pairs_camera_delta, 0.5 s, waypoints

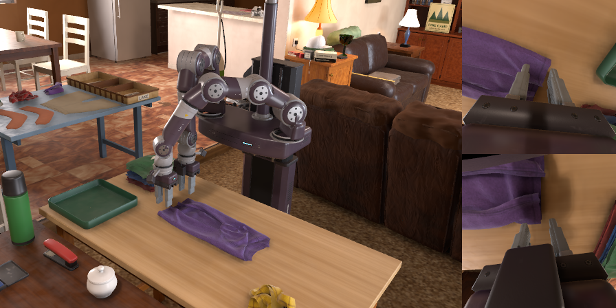R -178 138 1762, -5 91 41, -86 -25 46, 37. L -251 177 1657, -4 92 40, -85 -24 47, 34. Base. Camera 1711, 5 -91 -40

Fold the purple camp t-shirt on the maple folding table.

R: position x=+1 y=+27 z=+12 rotation rx=-0.3 ry=+7.5 rz=+3.3 | L: position x=-13 y=+29 z=+16 rotation rx=-0.4 ry=+7.3 rz=+3.5 | base forward=+0 left=+0 turn_left=+0.0
